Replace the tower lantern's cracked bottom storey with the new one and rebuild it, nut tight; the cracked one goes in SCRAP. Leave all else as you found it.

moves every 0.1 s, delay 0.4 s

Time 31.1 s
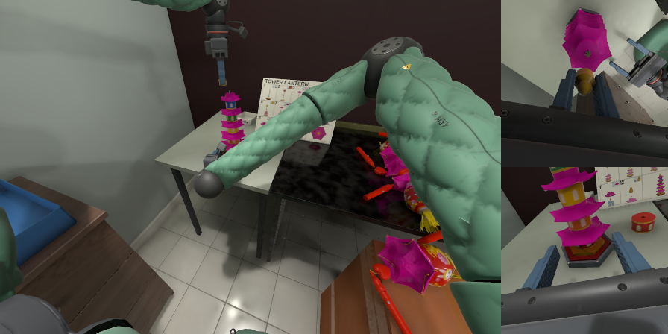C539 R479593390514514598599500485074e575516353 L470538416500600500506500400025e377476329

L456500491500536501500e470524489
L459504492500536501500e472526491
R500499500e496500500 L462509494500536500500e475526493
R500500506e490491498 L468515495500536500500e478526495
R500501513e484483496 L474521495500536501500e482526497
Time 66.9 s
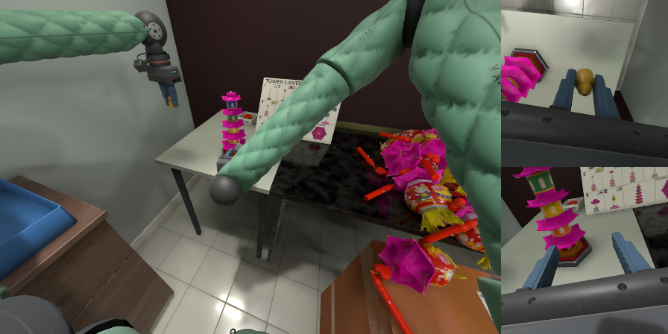C539 R493587378515514598599500485074e574491343 L427552409500600500406500534025e342505315

L526480503500463500500e524479513
L532483503500463500500e527479515
L538489504500464500500e531479517
L543493505500464500500e535479519
L547496506500464500500e538480520
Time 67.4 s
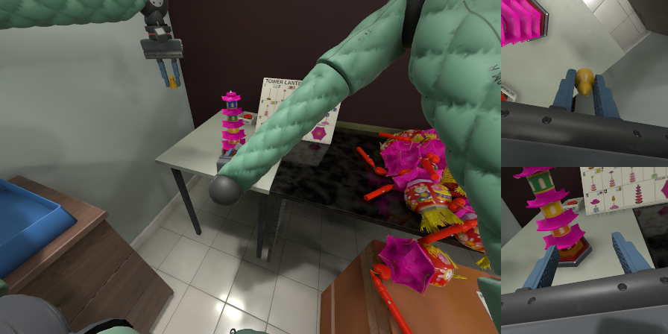C539 R493587378515514598599500485074e574491343 L435537411500600500406500465025e351493317

L549497506501463500500e540483522
L550499506501463500500e537495527
L549499506500464499500
L545500506500467499500
L538500504501472500500
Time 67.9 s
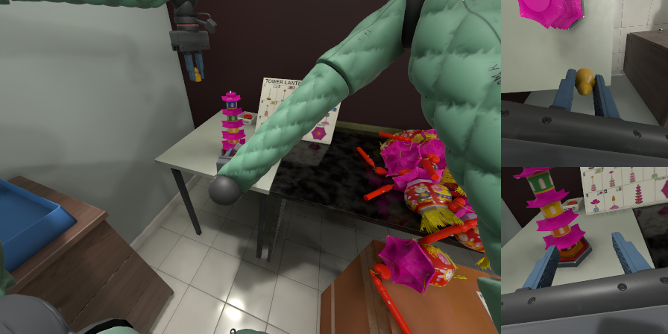C539 R493587378515514598599500485074e573491343 L459534414499600500451499413025e369480325

L525509502501481500500
L513517500501491499500e513504511
L504519499500497499500
L501515499500499500500
L501511499
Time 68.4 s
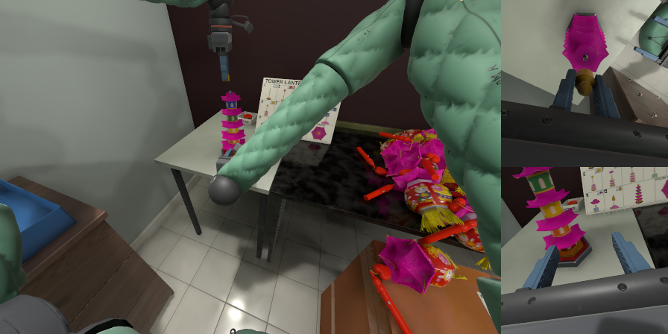C539 R493587378515514598599501485074e573491343 L480536418499600500505500400025e385475334

L502508499
L501504498
hold
hold
hold
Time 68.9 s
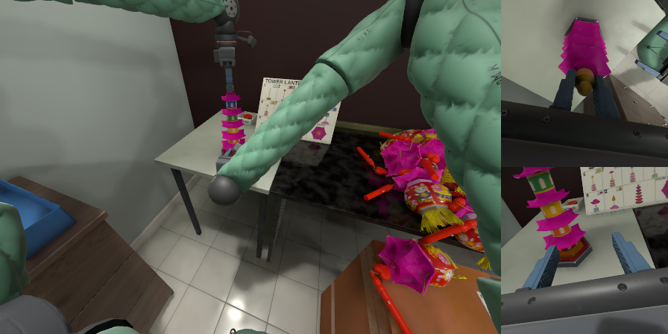C539 R493587378515514598599500485074e573491343 L481545418500600500508500400025e386477335

hold
L501500499500522500500e501511509
L501500499500543500500
L500500499500550500500e495522514
L500500499500553500500
L501500499501552500500e497521513
L501500499501553500500
